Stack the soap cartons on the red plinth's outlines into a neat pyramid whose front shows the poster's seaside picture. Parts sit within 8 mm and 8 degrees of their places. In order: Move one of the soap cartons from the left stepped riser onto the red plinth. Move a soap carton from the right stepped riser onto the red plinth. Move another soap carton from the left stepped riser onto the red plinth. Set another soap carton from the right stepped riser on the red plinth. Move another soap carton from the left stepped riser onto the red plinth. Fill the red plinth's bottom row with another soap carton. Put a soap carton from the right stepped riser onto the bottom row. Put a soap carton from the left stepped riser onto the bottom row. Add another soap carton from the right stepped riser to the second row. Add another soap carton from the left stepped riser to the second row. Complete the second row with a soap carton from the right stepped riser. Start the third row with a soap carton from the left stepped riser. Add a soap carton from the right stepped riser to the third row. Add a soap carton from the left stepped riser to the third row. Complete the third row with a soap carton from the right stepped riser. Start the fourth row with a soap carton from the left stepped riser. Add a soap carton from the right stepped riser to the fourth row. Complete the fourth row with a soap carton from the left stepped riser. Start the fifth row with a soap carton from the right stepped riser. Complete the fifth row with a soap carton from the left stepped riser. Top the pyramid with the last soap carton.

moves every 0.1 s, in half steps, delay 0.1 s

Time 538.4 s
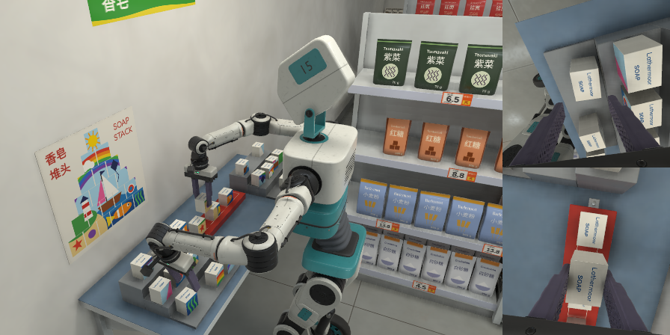C529 R443739599500600500410500544046e505668641 L439745490517595527416500554066e497672443

R500570500 L500548500498500501500
R500544500 L500530500
R500524500 L500516500
R500510500
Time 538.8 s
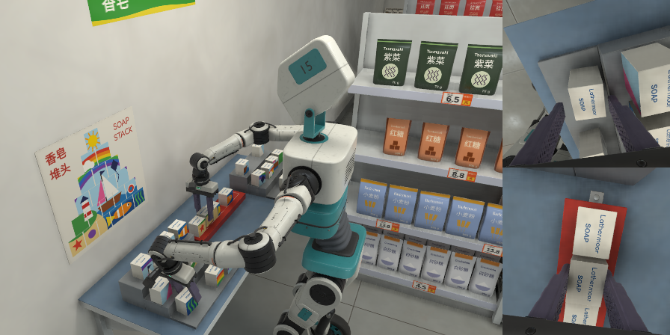C529 R443755598500600500410500544046e504677640 L439755490517595526416500554066e495673444

L500502500
R500502500500500500520 L500500500500500500474
hold
hold
